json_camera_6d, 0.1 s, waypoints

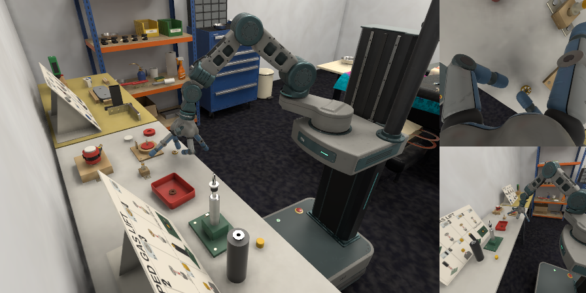R -161 32 1079, -21 89 40, -57 -44 70, 27, tips 0 -23 128, 124 0 138, 0 23 128, -124 0 138. Base. Camera 1403, 0 -84 -54
{"arm": {"position": [-0.161, 0.032, 1.079], "rotation": [-0.796, 0.075, -0.600, -0.566, -0.443, 0.695], "gripper": 0.027, "thumb": [0.000, -0.023, 0.128], "index": [0.124, 0.000, 0.138], "middle": [0.000, 0.023, 0.128], "ring": [-0.124, 0.000, 0.138]}, "base": [0.000, 0.000, 0.000]}

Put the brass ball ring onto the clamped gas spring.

{"arm": {"position": [-0.191, 0.026, 1.117], "rotation": [-0.798, 0.081, -0.597, -0.565, -0.442, 0.696], "gripper": 0.027, "thumb": [0.000, -0.022, 0.128], "index": [0.124, 0.000, 0.138], "middle": [0.000, 0.023, 0.128], "ring": [-0.124, 0.000, 0.138]}, "base": [0.000, 0.000, 0.001]}
